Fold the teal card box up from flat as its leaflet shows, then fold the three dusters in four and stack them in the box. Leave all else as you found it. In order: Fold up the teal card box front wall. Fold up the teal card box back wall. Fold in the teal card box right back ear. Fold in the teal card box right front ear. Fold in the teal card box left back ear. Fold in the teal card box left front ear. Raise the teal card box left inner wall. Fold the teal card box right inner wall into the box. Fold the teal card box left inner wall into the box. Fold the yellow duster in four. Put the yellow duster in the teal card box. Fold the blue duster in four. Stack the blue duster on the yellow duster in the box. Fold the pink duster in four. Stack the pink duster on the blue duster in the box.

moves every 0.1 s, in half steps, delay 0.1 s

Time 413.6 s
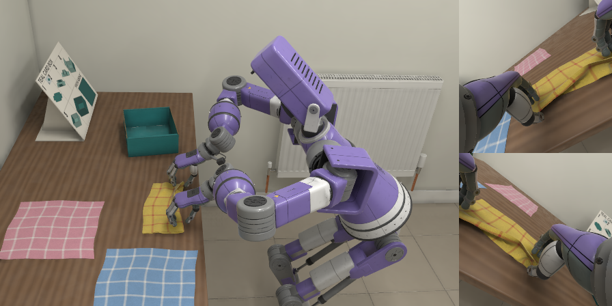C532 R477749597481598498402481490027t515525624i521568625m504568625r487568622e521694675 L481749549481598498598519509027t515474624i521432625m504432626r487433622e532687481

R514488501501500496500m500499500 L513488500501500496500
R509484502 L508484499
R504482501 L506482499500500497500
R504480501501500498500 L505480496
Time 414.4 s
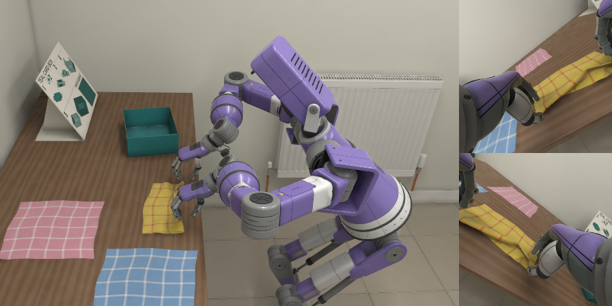C532 R480741597484599499402484490026t515526624i521567625m504567625r487568622e522689676 L485741548485599498598515509027t515474624i521432625m504432626r487432621e534683479

R501474498 L502474494
R501480498501500498500 L501480496500500497500
R500492500
hold
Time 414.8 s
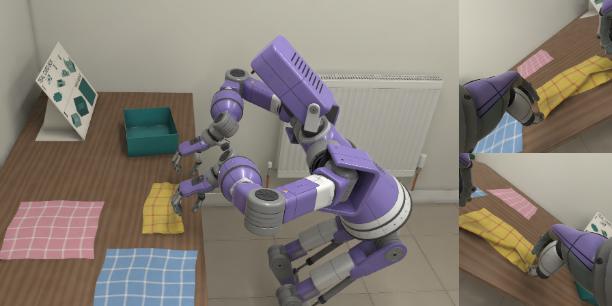C532 R480736597486599499402486490026t515526624i521567625m504567625r487568622e522686676 L485736547486599498599514509027t515474624i521432625m504432626r487432621e536679477

hold
L500500500
R500498500t500497500i500504500m500504500r500504500
R498496499500494500500t500491500i500509500m500509500r500509500 L499496494
R495492496500486500500t500486500i500514500m500514500r500511500 L501492488
R492490491500476497500t500483500i500516500m500516500r500513500 L502488484
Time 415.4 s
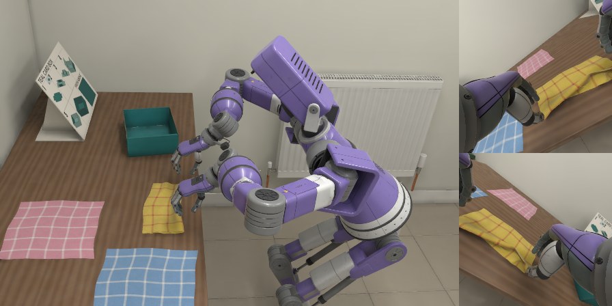C532 R480736597486599499402486487038t515520624i521573625m504573625r487574622e523686677 L485735546486599498599514509027t515474624i521432625m504432626r487432621e537679476

R490488487501470496500t500485500i500515500m500515500r500514500e510490510 L503486480
R488488486501468496500r500511500e510488513 L501486476
R486490485501466496500e506490505 L501486476
R486492485500468497500 L501486478
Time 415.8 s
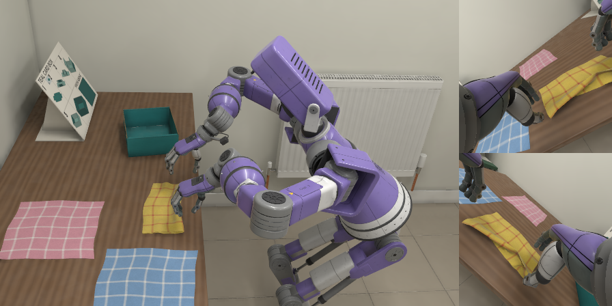C532 R478733594489599497406489466072t515504624i521590625m504590625r487590622e525684678 L486733541486599498599514509027t515474624i521432625m504432626r487432621e542678472

R486494485500468497500 L501486478
R486496485500466497500 L500488477
R486498482501466498500 L500490477
R486500482501466498500 L500490477
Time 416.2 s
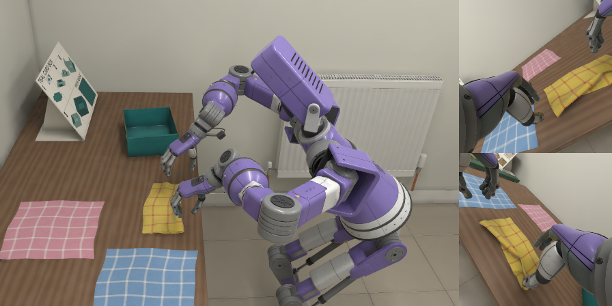C532 R476732591492600495415491448073t515503624i521591625m504591625r487591622e525684678 L486730537486599498599514509027t515474624i521432625m504432626r487432621e545678470

R487502480501468498500 L500490477
R486504479501468498500 L497490478
R484506478501466498500e484498481 L495490476
R484508478501466498500 L497492478
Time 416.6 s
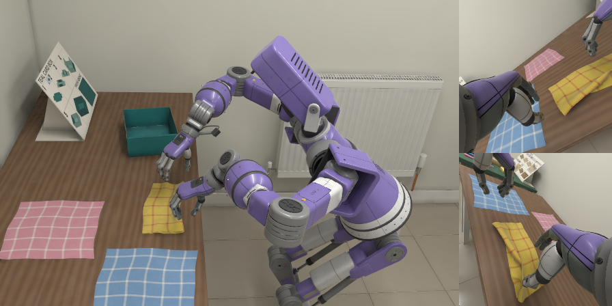C532 R472733587495600495433493426073t515503624i521591625m504591625r487591622e522684675 L485728532486599498599514509027t515474624i521432625m504432626r487432621e550678466

R484508478503468500500 L497492478
R485508476503468500500 L496490479
R485510476501466498500 L494492481
R485512476501466498500 L494492481e516492492
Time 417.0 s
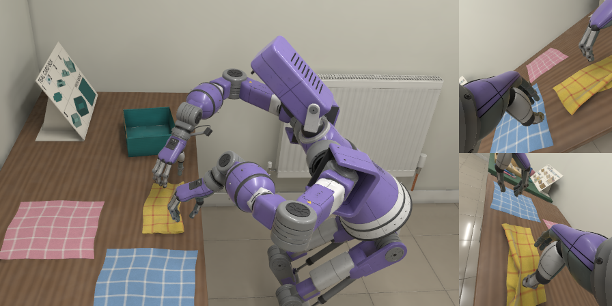C532 R469734582497600495450494414073t515503624i521591625m504591625r487591622e519685671 L485726528486599498599514509027t515474624i521432625m504432626r487432621e553679464

R484514478503466500500 L496494479
R484514478503468500500 L496494479
R484516478503468500500e478512459 L496494482
R482522477503468500500 L495494484
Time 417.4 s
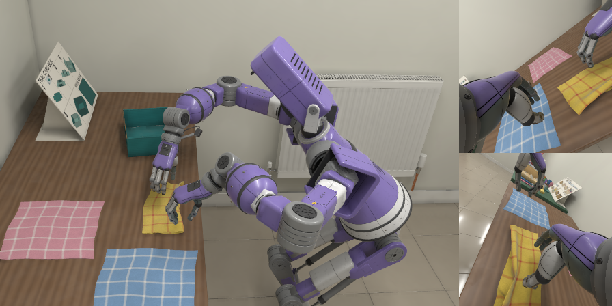C532 R466737577499600496475496403073t515503624i521591625m504591625r487591622e513690661 L484725523486599498599514509027t515474624i521432625m504432626r487432621e557678462

R482528477503466500500 L495494484
R484536481503468500500 L496496485
R486540485504472501500 L498496489
R493542490502482501500
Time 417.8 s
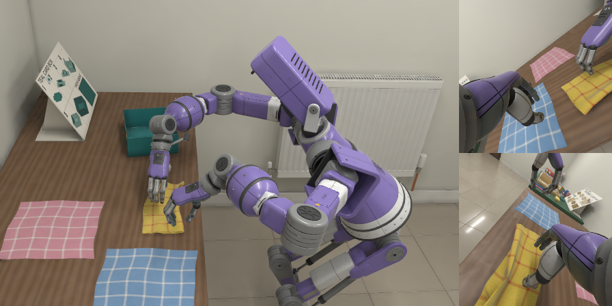C532 R462744573501600499499499400073t515503624i521591625m504591625r487591622e509696650 L483724520486599498599514509027t515474624i521432625m504432626r487432621e559678461

R498534493 L500500497
R498522499
hold
hold
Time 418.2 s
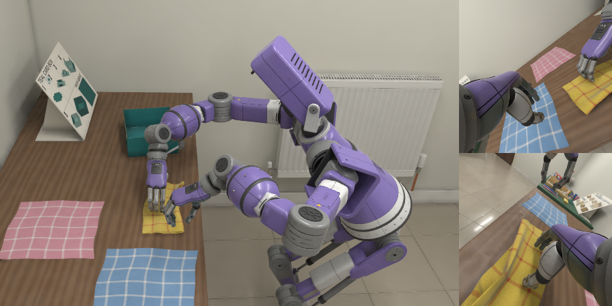C532 R462750572500600499504499400073t515503624i521591625m504591625r487591622e508699649 L483723519486599498599514509027t515474624i521432625m504432626r487432621e559678461

hold
R502504501
R506512502
R507516500
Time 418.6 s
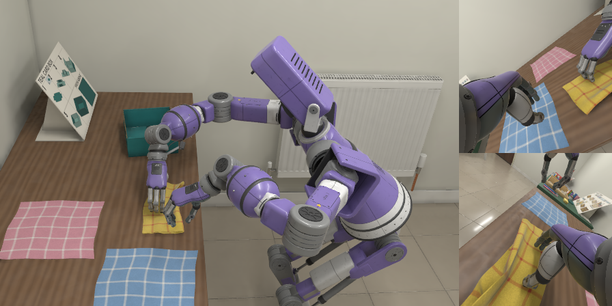C532 R462751572500600499504499400073t515503624i521591625m504591625r487591622e509699649 L483723519486599498599514509027t515474624i521432625m504432626r487432621e559678461

R504516501
R503512500
R502510501
R502508501
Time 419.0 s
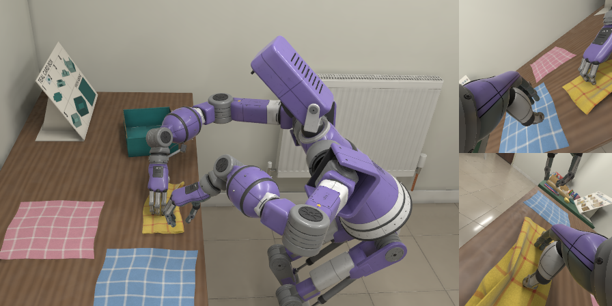C532 R463753572500600499504499400073t514503624i521591625m504591625r487591622e509700650 L483723519486599498599514509027t515474624i521432625m504432626r487432621e559678461

hold
R500508500t501500500
Rm501500501
hold
R502508501501500498500t501507500i500494500m500494500r500496500
R502508501503500500500t500513500i500488500m500489500r500490500
Rt500513500i500488500m500488500r500489500
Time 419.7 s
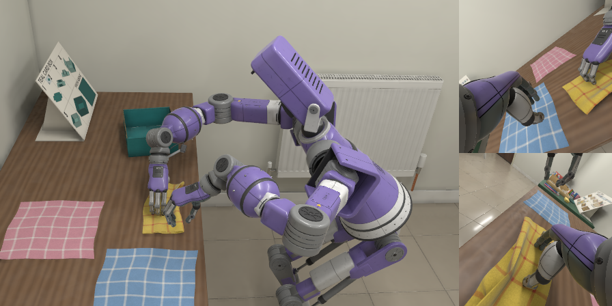C532 R463753572500600500504500400064t515507624i521585625m504586625r487586622e509700649 L483723519486599498599514509027t515474624i521432625m504432626r487432621e559678461

Rt500513500i500489500m500488500r500489499
Rt500506500i500497500m500499500r500495499
Rt501519497i500490498m500496499r500496500
Rt503531493i500483497m500492499r500496500
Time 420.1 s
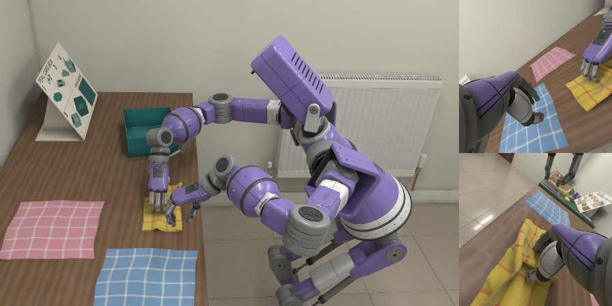C532 R463753572500600500504500400044t515518624i521576625m504578625r487576621e509700649 L483723519486599498599514509027t515474624i521432625m504432626r487432621e559678461

Rt503531491i500481496m500490498r500496500
Rt502518495m500491499r500493500
Rt500501501i500495500m500494500r500491500
Rt499493504i500499501m500497501
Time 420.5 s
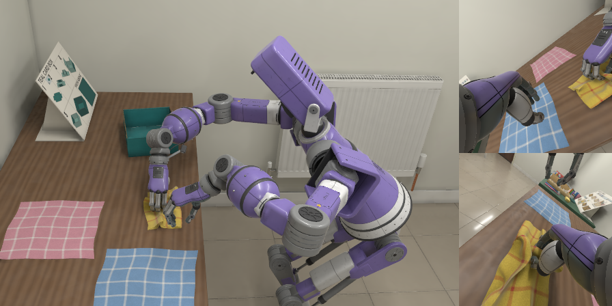C532 R463753572500600500504500400005t517544618i521561623m504567623r487568622e509700649 L483723519486599498599514509027t515474624i521432625m504432626r487432621e559678461

Rt499492504i500500501m500498501r500494500
Rt499492503i500501501r500495500
Rm500498501
Rt499495501m500499501
